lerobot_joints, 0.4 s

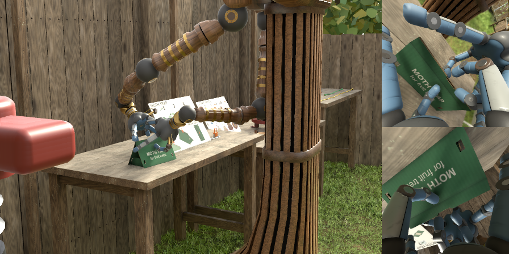R joints 70 -9 -123 91 -61 -73 57, 561 143 111, 82 -18 -55, 57 10 82, 47, tips 0 -33 163, 146 0 157, 0 33 163, -146 0 157. L joints 16 61 -99 53 94 -109 44, 557 127 105, -73 16 -66, -68 -9 73, 46, tips 0 33 163, 147 0 157, 0 -32 162, -146 0 157. Torso joints 541. Base. Camera -731 2265 615, 44 -88 -17, -89 -45 -1
{"right_j1.pos": 69.7, "right_j2.pos": -9.4, "right_j3.pos": -122.9, "right_j4.pos": 91.5, "right_j5.pos": -60.6, "right_j6.pos": -73.3, "right_j7.pos": 57.5, "right_grip.pos": 24, "right_thumb_x.pos": 0.0, "right_thumb_y.pos": -33.5, "right_thumb_z.pos": 163.5, "right_index_x.pos": 145.8, "right_index_y.pos": 0.1, "right_index_z.pos": 157.5, "right_middle_x.pos": -0.1, "right_middle_y.pos": 33.2, "right_middle_z.pos": 162.9, "right_ring_x.pos": -146.3, "right_ring_y.pos": -0.1, "right_ring_z.pos": 157.4, "left_j1.pos": 16.1, "left_j2.pos": 60.6, "left_j3.pos": -98.9, "left_j4.pos": 53.2, "left_j5.pos": 94.0, "left_j6.pos": -108.6, "left_j7.pos": 43.5, "left_grip.pos": 23, "left_thumb_x.pos": 0.0, "left_thumb_y.pos": 33.0, "left_thumb_z.pos": 163.2, "left_index_x.pos": 146.6, "left_index_y.pos": 0.1, "left_index_z.pos": 157.0, "left_middle_x.pos": -0.3, "left_middle_y.pos": -32.2, "left_middle_z.pos": 161.8, "left_ring_x.pos": -146.4, "left_ring_y.pos": -0.1, "left_ring_z.pos": 157.1, "t1.pos": 541.3, "forward.pos": 0.0, "left.pos": 0.0, "turn_left.pos": 0.0}

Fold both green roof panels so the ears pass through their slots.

{"right_j1.pos": 71.7, "right_j2.pos": -10.3, "right_j3.pos": -122.2, "right_j4.pos": 90.2, "right_j5.pos": -60.9, "right_j6.pos": -70.7, "right_j7.pos": 56.5, "right_grip.pos": 24, "right_thumb_x.pos": 0.0, "right_thumb_y.pos": -33.7, "right_thumb_z.pos": 163.9, "right_index_x.pos": 146.1, "right_index_y.pos": 0.1, "right_index_z.pos": 157.3, "right_middle_x.pos": -0.1, "right_middle_y.pos": 32.8, "right_middle_z.pos": 163.0, "right_ring_x.pos": -146.0, "right_ring_y.pos": -0.1, "right_ring_z.pos": 157.2, "left_j1.pos": 17.8, "left_j2.pos": 62.2, "left_j3.pos": -104.3, "left_j4.pos": 56.5, "left_j5.pos": 98.4, "left_j6.pos": -105.7, "left_j7.pos": 44.6, "left_grip.pos": 24, "left_thumb_x.pos": 0.0, "left_thumb_y.pos": 32.5, "left_thumb_z.pos": 162.7, "left_index_x.pos": 147.2, "left_index_y.pos": 0.2, "left_index_z.pos": 156.5, "left_middle_x.pos": 0.3, "left_middle_y.pos": -33.1, "left_middle_z.pos": 163.3, "left_ring_x.pos": -146.6, "left_ring_y.pos": -0.1, "left_ring_z.pos": 157.0, "t1.pos": 541.3, "forward.pos": 0.0, "left.pos": 0.0, "turn_left.pos": 0.0}
